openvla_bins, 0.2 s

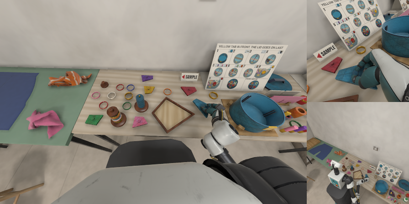R 299 25 598, -36 -22 91, 88 -41 25, 4, tips 16 33 124, 16 60 125, 6 44 69, -10 41 62, -22 40 56. Base. Head -4 56. Camera 610, 0 -52 -85

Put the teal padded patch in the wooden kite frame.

106 126 127 132 109 106 0 128 128 128 128 128 128 128 128 128 128 128 128 128 128 128 128 128 128 128 128
